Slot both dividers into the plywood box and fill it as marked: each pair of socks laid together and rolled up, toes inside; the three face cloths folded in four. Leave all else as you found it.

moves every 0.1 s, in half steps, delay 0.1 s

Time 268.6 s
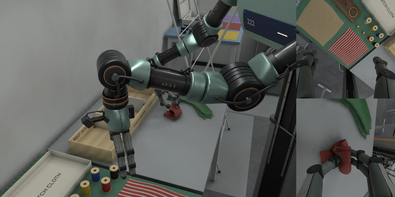C530 R528689555560576474569435469014t500484646i512515647m488515647e557600558 L476624392500600500467500594126t500575645i512426647m488426647e553584405

R509502495495500488500
Rt500501499m500499499
Rt500499500i500501500m500501500
R501496502501498504500i500502500m500502500
R500496503502498506500t500497500i500504500m500504500
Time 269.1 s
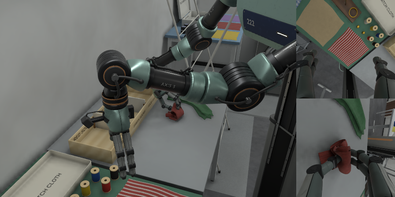C530 R529690554565570471564429471016t500483646i512515647m488516647e553600555 L476624392500600500467500594126t500575645i512426647m488426647e553584405

R498496501502500506500m500503499
R498498501502500506500t500497499i500503499m500503499
R498498501502500506500i500502500
R497498500502500506500t500497500i500503500m500503500
R496496501504500507500t500497500i500503500m500503500
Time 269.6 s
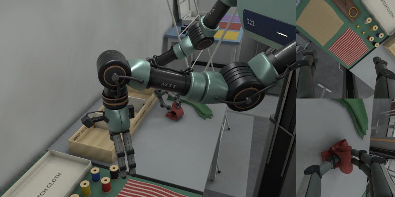C530 R528690555561574473568433470025t500478645i512520647m488520646e556600558 L476624392500600500467500594126t500575645i512426647m488426647e553584405

R494496502505500509500t500496500i500505500m500504500
R493498504505500509500t500496500m500504500
R493498504503500510500t500496500i500504500m500504500
R491498505505500512500i500503500m500503500
R490498503506500513500t500497500i500503500m500503500
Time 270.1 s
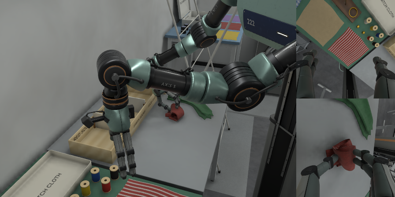C530 R525690556555580476574441467036t500473645i512526647m488526647e560598561 L476624392500600500467500594126t500575645i512426647m488426647e553584405

R490498503506500513500
R490496503505500512500
R493498504505498512500i500501500m500501500
R493498504505498512500
R493498504506500513500
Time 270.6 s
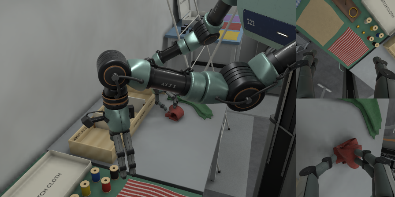C530 R522690557545587481580451465041t500470645i512528647m488528647e563597565 L476624392500600500467500594126t500575645i512426647m488426647e553584405

R493496501507500515500
R497496500508500516500m500499500
R500496500509500521500i500499500m500499500
R501494502512500527500t500504499i500497499m500497499
R503494500510500528500t500503500i500497500m500497500
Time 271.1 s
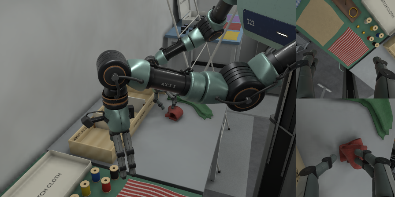C530 R520690558533594487586465463041t500470645i512528647m488528647e569594569 L476624392500600500467500594126t500575645i512426647m488426647e553584405

R502494499508500522500t500503500i500498500m500498500
R502496499506500516500t500501500
hold
R502498499
hold
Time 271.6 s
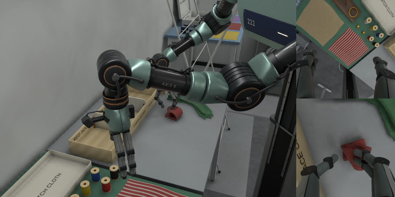C530 R519690558516599494591483461035t500474645i512526647m488526646e576589575 L476624392500600500467500594126t500575645i512426647m488426647e553584405

hold
R504496499502500506500
R507496496505500509500t500503499i500497499m500497499
R510494497507500515500t500502500i500497500m500497500
R510492497508498519500i500498500m500499500
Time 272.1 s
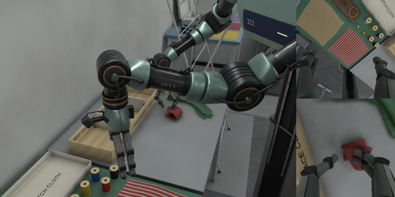C530 R520690558513599495591486461034t500474645i512525646m488525646e577588576 L476624392500600500467500594126t500575645i512426647m488426647e553584405

R512492495509498521500t500501501i500498501m500498501
R513492494509498521500t500501500i500499500m500499500
R513494494506498516500t500505499i500496499m500496499
R512496495503498510500t500504500i500495500m500495500
R512496495
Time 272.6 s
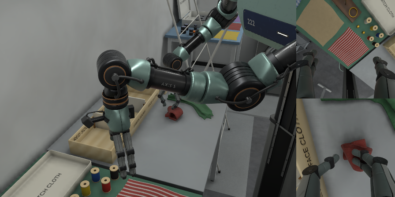C530 R522688557495600503592506462028t500477645i512522646m488522646e585583579 L477624392500600500467500594126t500575645i512426647m488426647e553584405

R512498495500498500500t500503501i500496501m500496501
R512500495499498496500t500504500i500495500m500496500
R512500495496498493500t500504500i500495500m500495500
R509498495496498493500t500505500i500494500m500495500
R506498498497498490500t500504500m500495500
